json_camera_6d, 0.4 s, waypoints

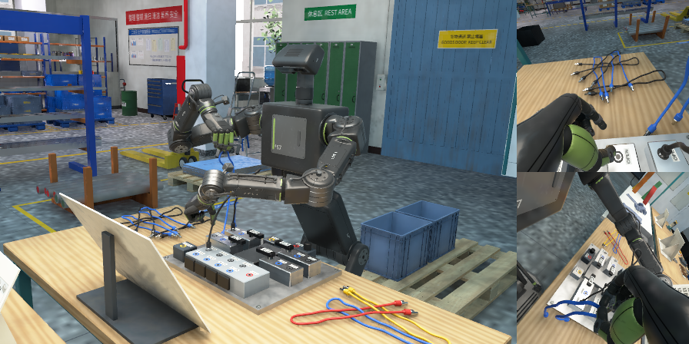R -123 -68 1630, -2 97 23, 70 18 -69, 0, tips 17 38 107, 19 51 109, 7 45 62, -10 43 56, -22 42 51. L -166 157 1524, 22 76 61, 86 13 -48, 15, tips 15 -26 124, 15 -68 125, 6 -44 74, -10 -40 66, -21 -39 60. Base. Camera 612, 3 -97 -23
{"right": {"position": [-0.123, -0.068, 1.630], "rotation": [0.713, -0.145, 0.686, 0.701, 0.178, -0.691], "gripper": 0.000, "thumb": [0.017, 0.038, 0.107], "index": [0.019, 0.051, 0.109], "middle": [0.007, 0.045, 0.062], "ring": [-0.010, 0.043, 0.056], "little": [-0.022, 0.042, 0.051]}, "left": {"position": [-0.166, 0.157, 1.524], "rotation": [0.450, -0.638, 0.625, 0.864, 0.135, -0.485], "gripper": 0.015, "thumb": [0.015, -0.026, 0.124], "index": [0.015, -0.068, 0.125], "middle": [0.006, -0.044, 0.074], "ring": [-0.010, -0.040, 0.066], "little": [-0.021, -0.039, 0.060]}, "base": [0.000, 0.000, 0.000]}

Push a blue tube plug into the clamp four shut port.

{"right": {"position": [-0.123, -0.068, 1.630], "rotation": [0.713, -0.140, 0.687, 0.701, 0.179, -0.691], "gripper": 0.000, "thumb": [0.019, 0.049, 0.101], "index": [0.021, 0.041, 0.102], "middle": [0.007, 0.046, 0.062], "ring": [-0.011, 0.043, 0.056], "little": [-0.022, 0.042, 0.051]}, "left": {"position": [-0.166, 0.157, 1.524], "rotation": [0.451, -0.637, 0.625, 0.864, 0.134, -0.486], "gripper": 0.015, "thumb": [0.015, -0.025, 0.124], "index": [0.015, -0.069, 0.125], "middle": [0.006, -0.043, 0.074], "ring": [-0.010, -0.040, 0.065], "little": [-0.021, -0.039, 0.060]}, "base": [0.001, -0.001, 0.000]}
